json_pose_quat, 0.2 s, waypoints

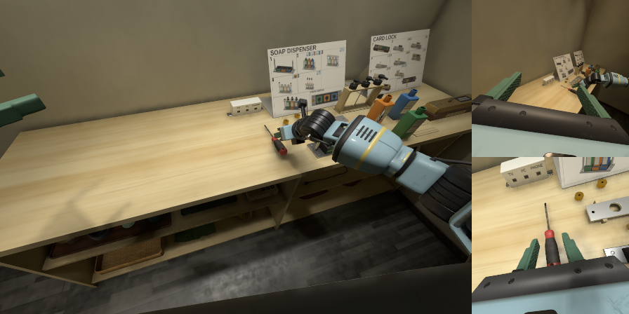R 703 -262 75, 68 13 -72, 18 -98 0, 46. L 475 284 421, 76 -65 -7, -65 -75 -14, 110. Base. Head -7 48. Camera 183 -9 550, 66 -8 -74, -13 -99 0
{"right": {"position": [0.703, -0.262, 0.075], "rotation": [0.034, -0.923, -0.084, -0.373], "gripper": 0.046}, "left": {"position": [0.475, 0.284, 0.421], "rotation": [0.191, 0.667, -0.299, 0.655], "gripper": 0.110}, "base": [0.000, 0.000, 0.000], "head": [-0.125, 0.840]}

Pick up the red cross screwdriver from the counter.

{"right": {"position": [0.705, -0.259, 0.058], "rotation": [0.031, -0.921, -0.084, -0.379]}, "left": {"position": [0.474, 0.284, 0.421]}}
